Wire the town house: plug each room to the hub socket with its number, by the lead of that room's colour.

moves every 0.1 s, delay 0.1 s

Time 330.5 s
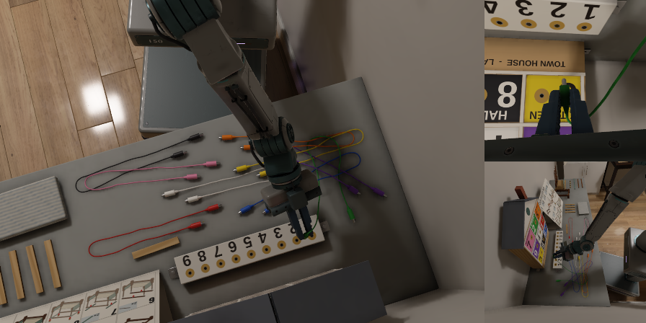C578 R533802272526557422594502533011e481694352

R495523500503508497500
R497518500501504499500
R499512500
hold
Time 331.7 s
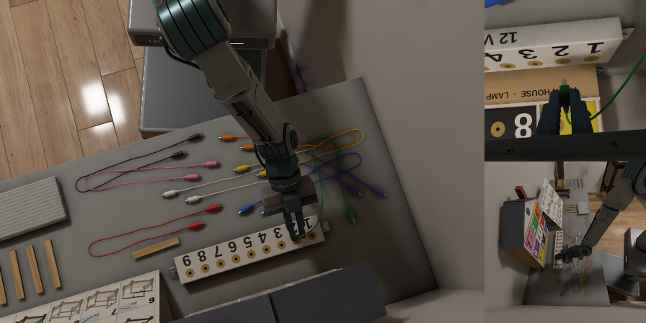C578 R532812272522558422596500528011e483701345

R501512498
R500508499
R500507500
R500508500
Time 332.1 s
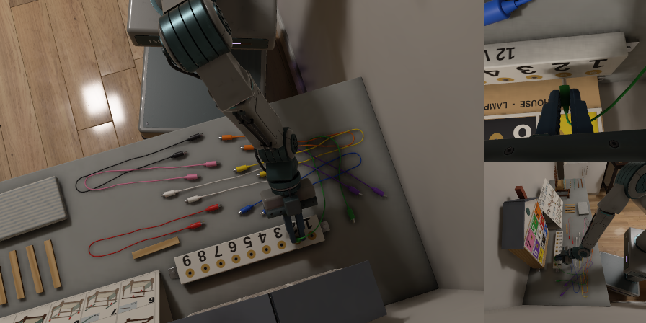C578 R532816272523558422596500528011e483704343

R500511500
R500513501
R500517501
R500515500
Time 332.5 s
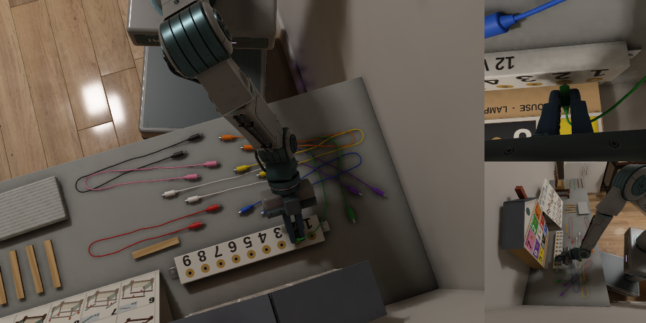C578 R532817271523556420596500528011e483707341

R500512501
R500509501
R500506501
R500503501
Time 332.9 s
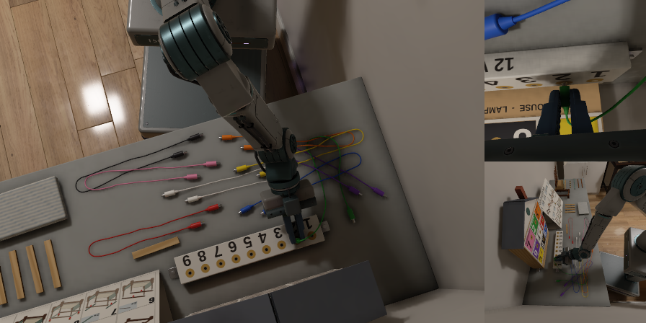C578 R532817271523556420596500528011e483707341

R500502501
hold
hold
R500504501
R500507501
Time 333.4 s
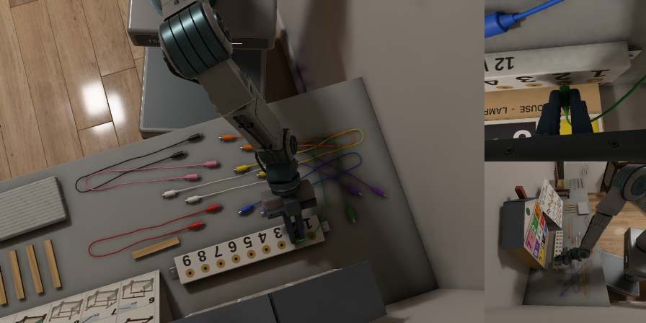C578 R532817271522557421596500528011e483706341

R500512501
R500516501
R500517501
hold
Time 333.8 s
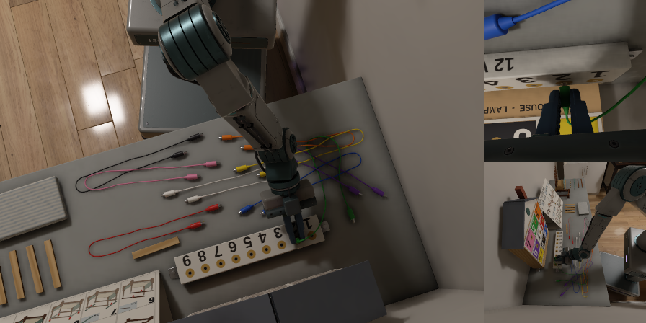C578 R532818271523555420596500528011e483708340

R500510501
R500504501
R500500501e502495505
R500497501e502494505
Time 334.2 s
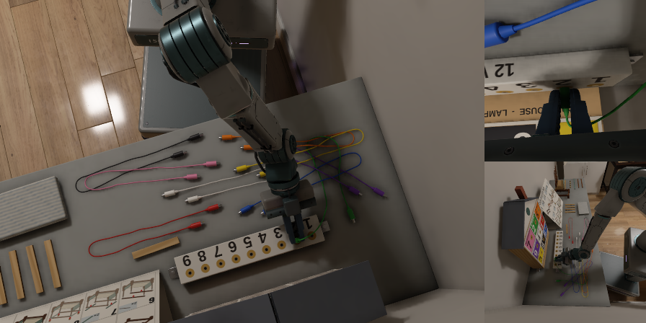C578 R532819271523557421596500528011e483707341

R500496501e501495503
Re500497501
hold
hold
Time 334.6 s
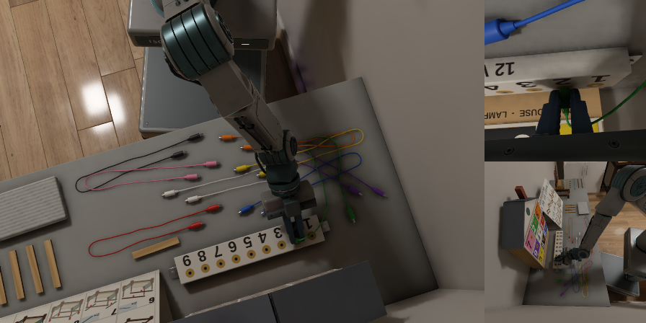C578 R532819271522559422596500528011e484706341

R500497501499500499510
R500498501
hold
hold
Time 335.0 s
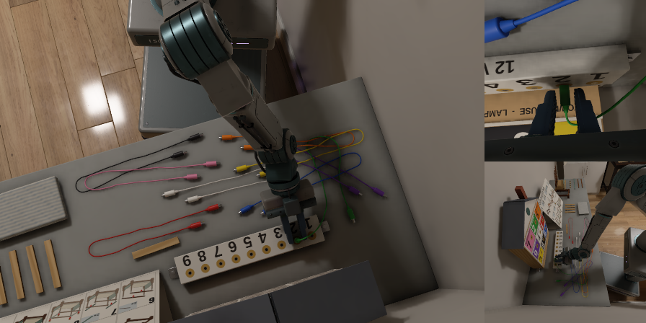C578 R532818272523558422596500528021e483706341

hold
hold
R499498503
R498495507
R496491513500499501500
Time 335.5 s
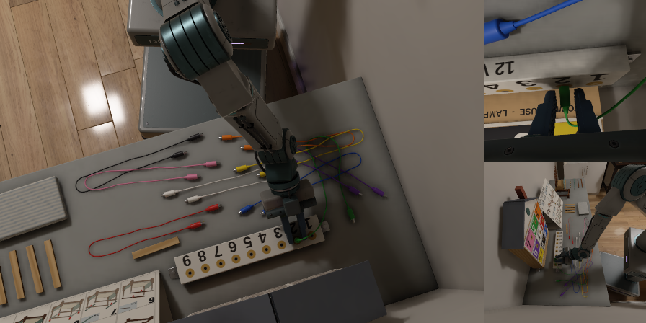C578 R532818272523558422596500528021e483705342

R495488516501497502500
R495487518503492504500
R496488518506486506500
R498491515508478510500
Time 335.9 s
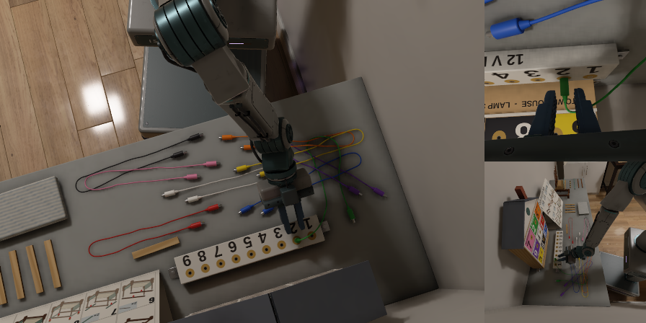C578 R530813279526561425594503535021e479698347

R499495512510471514500
R499497509511467519500
R498498509511465522500
R498497509510466526500
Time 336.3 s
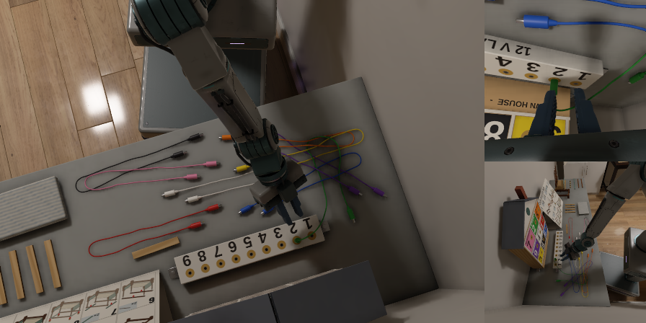C578 R530811284537580452564515575021e474692352

R497498509510469528500e527495512
R496496509510471531500e537498512
R493496509509473534500e540502510
R492493509507475536500
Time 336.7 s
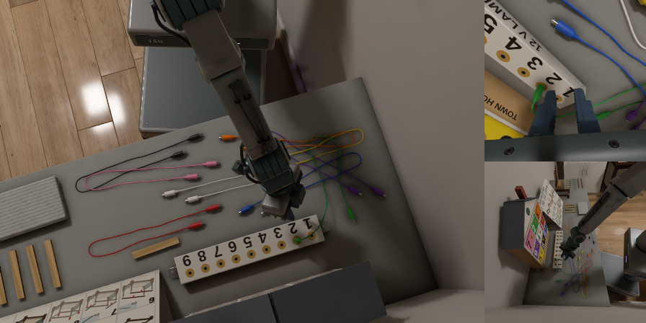C578 R528809288514596477518521596021e487691356

R492493509506476537500
R492491509505476537500
R492490510504477535500
R492493509502479531500
